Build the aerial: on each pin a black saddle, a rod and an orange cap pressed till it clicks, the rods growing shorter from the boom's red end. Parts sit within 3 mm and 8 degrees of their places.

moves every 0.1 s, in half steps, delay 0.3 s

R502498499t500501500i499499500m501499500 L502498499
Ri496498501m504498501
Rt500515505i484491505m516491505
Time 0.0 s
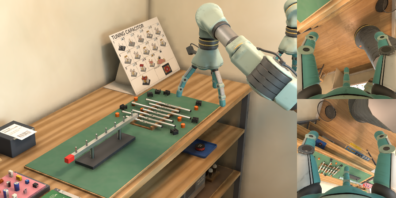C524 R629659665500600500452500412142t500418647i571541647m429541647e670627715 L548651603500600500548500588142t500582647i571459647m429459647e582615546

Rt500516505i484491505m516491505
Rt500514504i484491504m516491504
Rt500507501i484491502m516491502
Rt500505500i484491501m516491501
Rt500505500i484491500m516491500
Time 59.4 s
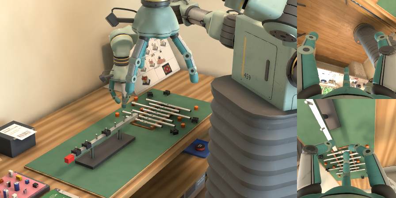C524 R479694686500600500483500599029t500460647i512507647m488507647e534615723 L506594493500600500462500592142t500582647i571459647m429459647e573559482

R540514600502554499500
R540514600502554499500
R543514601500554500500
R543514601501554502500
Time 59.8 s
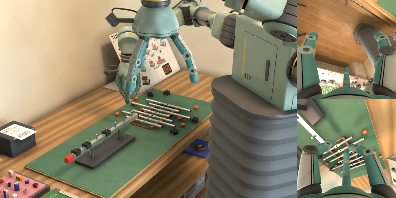C524 R485696702500600500511500599029t500460647i512507647m488507647e546617728 L506594493500600500462500592142t500582647i571459647m429459647e572559482

R541514602501554502500e553518510
R540514600503554501500e549518507
R540514600500552500500
R540516600500552500500
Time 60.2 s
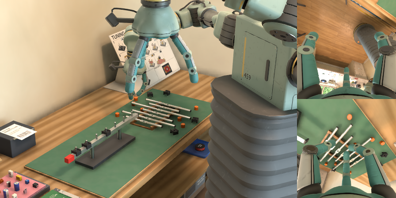C524 R490699717500600499538500592029t500460647i512507647m488507647e556619730 L506594493500600500462500592142t500582647i571459647m429459647e572559482

R540516600500552500500
R540516600502554499500
R540516600502554499500e521518499
R540516600503554501500e512518500
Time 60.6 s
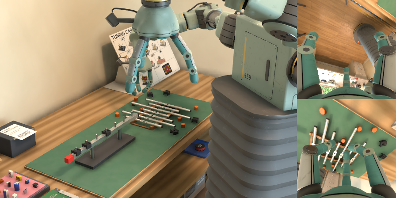C524 R496702732500600499562500578029t500460647i512507647m488507647e563622732 L506594493500600500462500592142t500582647i571459647m429459647e572559482

R540518600501554502500e511520498
R542518599501554502500e502516499
R542520599500554500500e495518496
R540524595500552500500
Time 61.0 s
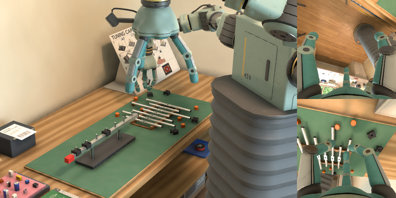C524 R501705747500600500581500558029t500460647i512507647m488507647e567624732 L506594493500600500462500592142t500582647i571459647m429459647e572559482

R533528581500546500500
R527530563502540499500
R517528539503530501500
R510524520503520501500
